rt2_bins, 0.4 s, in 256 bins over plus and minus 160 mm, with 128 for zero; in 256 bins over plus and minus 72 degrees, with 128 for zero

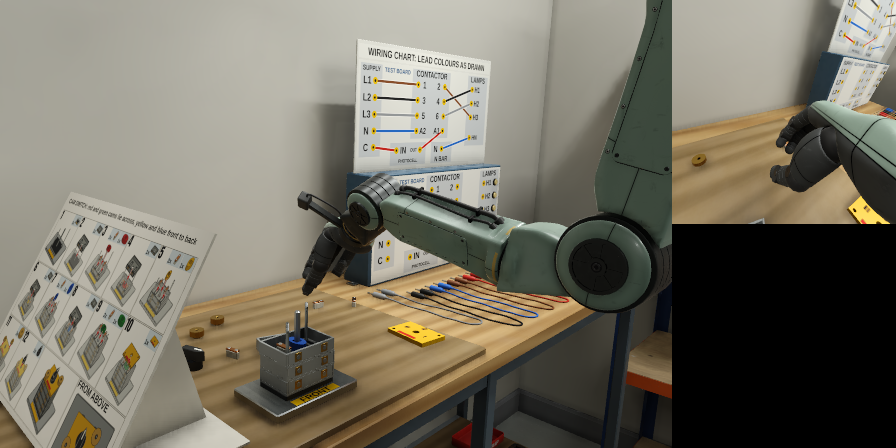R 657 185 106, 35 34 -87, 86 -49 16, 31, tips 19 31 148, 31 81 150, 8 81 150, -13 48 80. Base. Camera -262 517 399, 91 -37 -19, -38 -93 2

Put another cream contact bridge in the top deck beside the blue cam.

0 169 107 110 135 122 101 186 128 128 128 128 128 128 128 128 128 128 128 128 128 128 128
